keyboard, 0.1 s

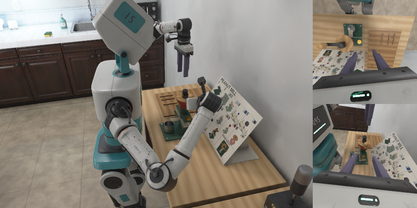R 158 613 905, -6 57 82, 100 0 7, 60. L 127 607 1216, 0 100 -2, -38 1 93, 60. Base. Camera 924, -2 56 83, 100 3 0

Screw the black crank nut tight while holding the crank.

esc
